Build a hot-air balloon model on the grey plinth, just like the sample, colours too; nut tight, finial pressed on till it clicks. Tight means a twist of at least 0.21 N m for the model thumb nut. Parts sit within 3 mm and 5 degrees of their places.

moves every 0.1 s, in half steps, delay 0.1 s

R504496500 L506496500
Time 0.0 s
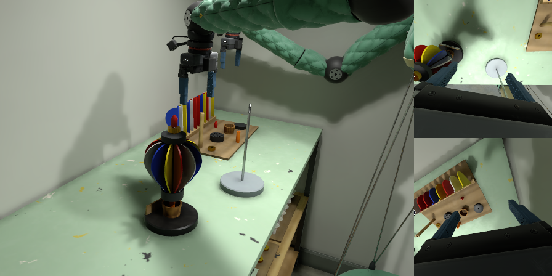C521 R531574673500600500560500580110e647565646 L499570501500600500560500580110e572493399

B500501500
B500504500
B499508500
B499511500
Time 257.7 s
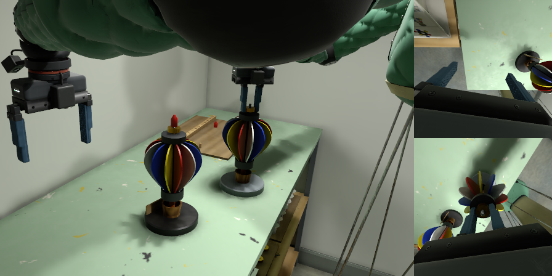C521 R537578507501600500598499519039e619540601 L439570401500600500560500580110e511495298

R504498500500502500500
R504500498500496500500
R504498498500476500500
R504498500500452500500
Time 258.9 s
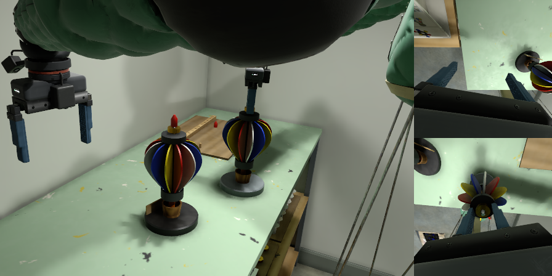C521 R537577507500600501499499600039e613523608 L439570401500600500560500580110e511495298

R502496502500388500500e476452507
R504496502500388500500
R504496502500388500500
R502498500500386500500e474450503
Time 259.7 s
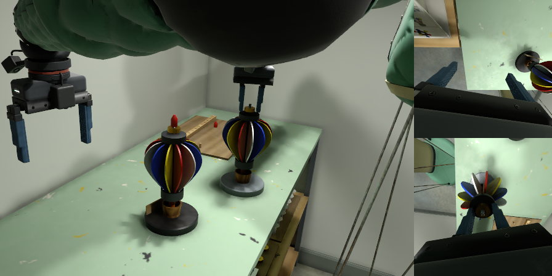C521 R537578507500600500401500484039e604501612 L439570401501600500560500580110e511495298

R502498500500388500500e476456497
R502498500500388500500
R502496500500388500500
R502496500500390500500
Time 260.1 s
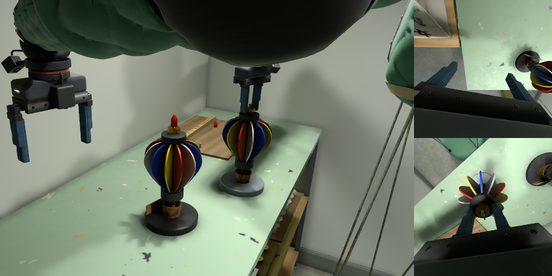C521 R537578507500600500435500424039e601493612 L439570401500600500560500580110e511495298

R504498500500390500500
R504496500500388500500e478456493
R504498500498386500500
R502496500500390500500
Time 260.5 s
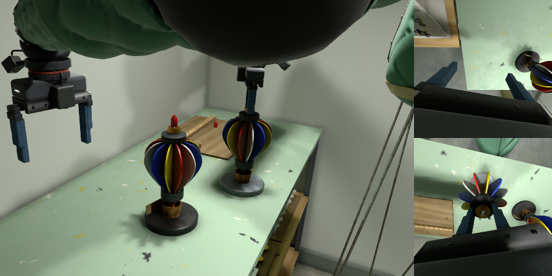C521 R537578507500600500510500400039e598485611 L439570401500600500560500580110e511495298

R504498500500412500500
R504496500500434500461
R504496500500462500500
hold
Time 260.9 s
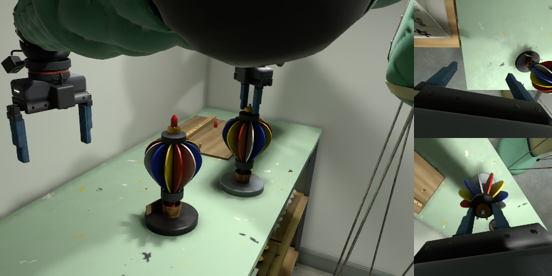C521 R537577507500600500564500423029e596478610 L439570401501600500560500580110e511495298

hold
hold
hold
R502498502500522500500
R502498502500546500500
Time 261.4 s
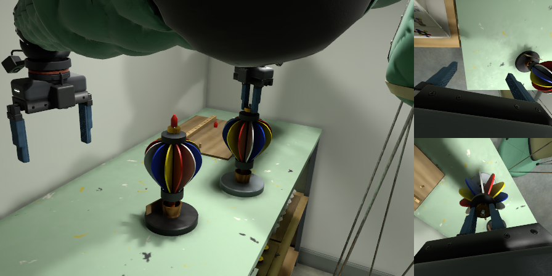C521 R537577507500600500560500420028e596479610 L439570401500600500560500580110e511495298

R502498502500574500500
R502498502500594500500e508532504
R502498502500606500500
R502498502500608500500
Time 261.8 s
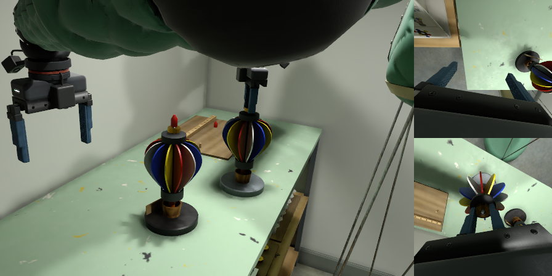C521 R537578507500600500512500401028e597483611 L439570401500600500560500580110e511495298

R502498502500606502500
R502498502500604502500e510540499
R502498502500606500500
R504498502500606500500
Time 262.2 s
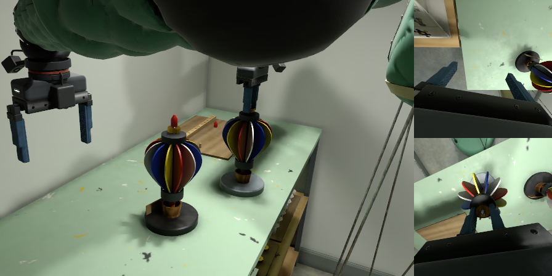C521 R537578507500600500440500420028e601491612 L439570401500600500560500580110e511495298

R504498502500608502500e510538497
R504498502500608502500
R504498502500606500500
R504498502500606500500
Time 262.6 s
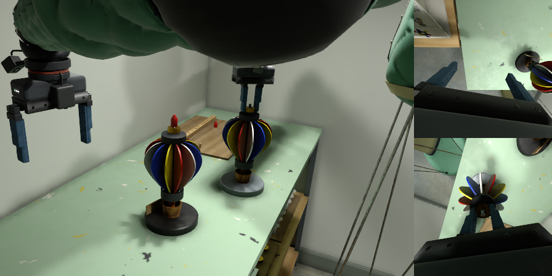C521 R537578507500600500400500495028e605502612 L439570401501600500560500580110e511495298

R504498502500606500500
R504498502500606500500
R504498500500606500500e505542488
R504498500500606500500
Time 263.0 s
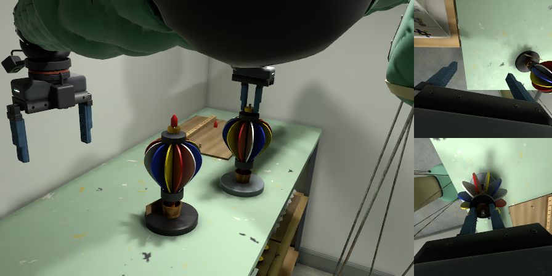C521 R537578507500600500424500565028e609511611 L439570401500600500560500580110e511495298

R504498500500606500500
R504498500500602500500
R504498502500584500500e505534488
R504498502500564500500
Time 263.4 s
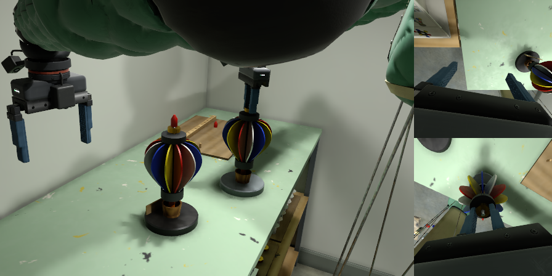C521 R537578507500600500478500598028e611518609 L439570401501600500560500580110e511495298

R504498502500534500500
R502498502500512500500
hold
hold
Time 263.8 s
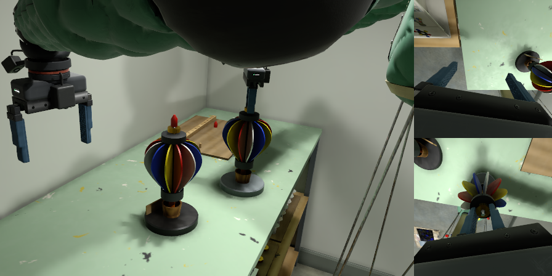C521 R537578507500600500500500600028e612522609 L439570401500600500560500580110e511495298

R504498502500506500500
R504498502500512500500
R504498502500518500500
R504498502500524500500
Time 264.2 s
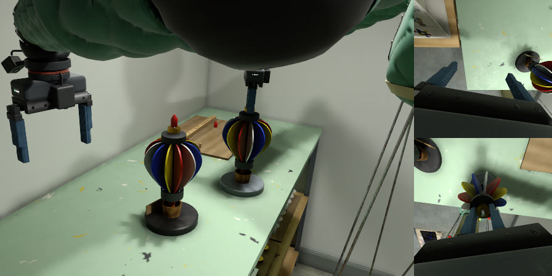C521 R537578507500600500508500600028e613523608 L439570401501600500560500580110e511495298

R504498502500528500500
R502498500500528500500
R502498500500528500500
R502498500500528500500
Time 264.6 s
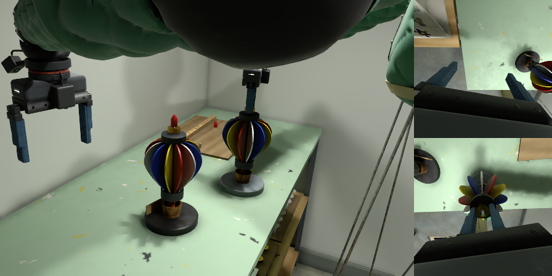C521 R537578507500600500526500597028e614525608 L439570401500600500560500580110e511495298

R502498502500528500500
R502498502500528500500e496508494
R502498502500528500500
R502498502500528500500
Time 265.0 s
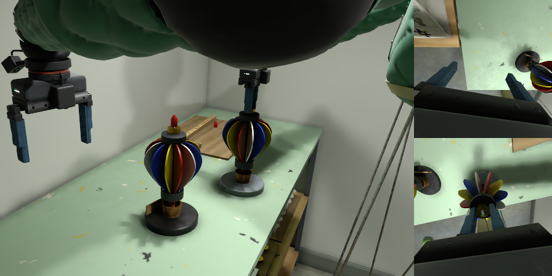C521 R537578507500600500545500589028e615528607 L439570401500600500560500580110e511495298

R502498502500528500500
R502498502500528500500
R502498502500522500500
R502498502500514500500
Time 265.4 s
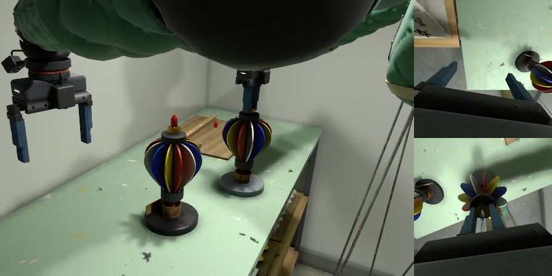C521 R537578507500600500563500578028e616531606 L439570401500600500560500580110e511495298

R502498502500510500500
R502498502500510500500
R504498500500498500500 L504496500
hold
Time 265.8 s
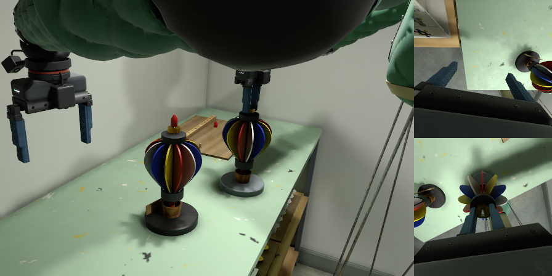C521 R537578507500600499567500574028e616532605 L439570401500600500560500580110e511495298

hold
hold
hold
R504498500500504500500
R502498500500510500500
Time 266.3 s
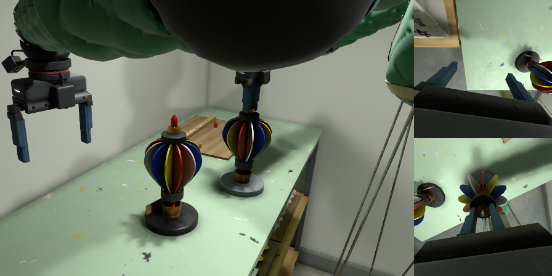C521 R537578507500600499565500576028e616531605 L439570401500600500560500580110e511496298

R502498500500514500500
R502498500500514500500
R502498500500510500500
hold
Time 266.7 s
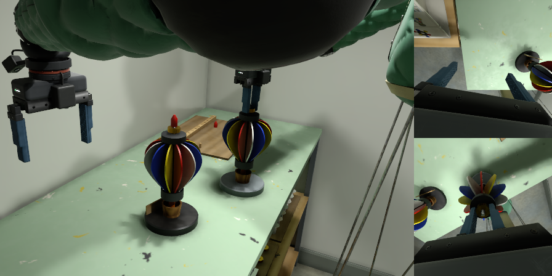C521 R537578507500600499571500571028e616533605 L439570401500600500560500580110e511495298

hold
R504498500500506500500
R504498500500512500500
R502498500500520500500
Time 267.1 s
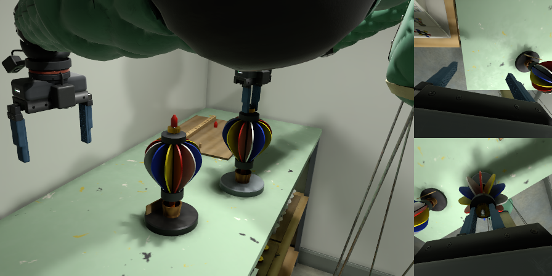C521 R537578507500600499573500568028e617533605 L439570401501600500560500580110e511496298

R502498500500524500500
R502498500500522500500
R502498500500516500500
R502498500500510500500
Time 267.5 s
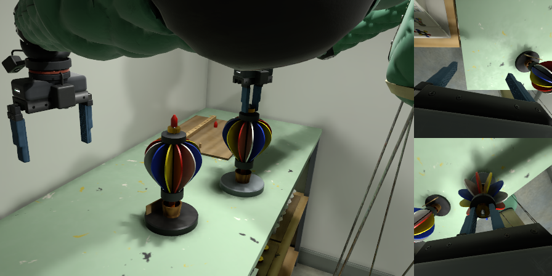C521 R537578507500600499581500558028e617535604 L439570401500600500560500580110e511495298

hold
hold
R504498500500502500515
R504498500500502500511
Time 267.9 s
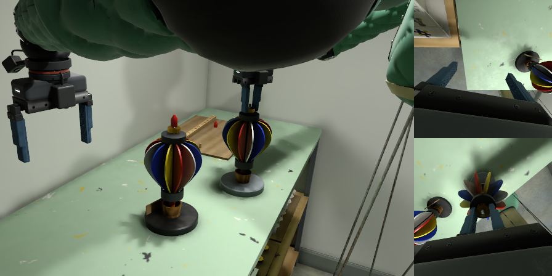C521 R537578507500600499583500555028e618536604 L439570401500600500560500580110e511496298

hold
hold
hold
hold
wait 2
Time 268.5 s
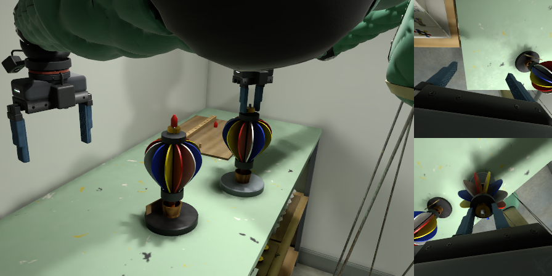C521 R537578507500600499584500554039e618536603 L439570401500600500560500580110e511495298

R502470502
R502446502e478474505
R500436508
R501450518
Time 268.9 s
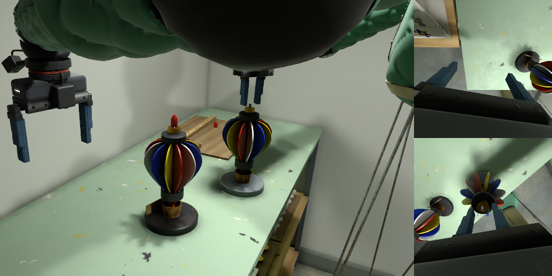C521 R537571507500600499584500555039e616534604 L439570401500600500560500580110e511495298

R497478550
R493506585500500500503
R490524613
R489530623500502500495
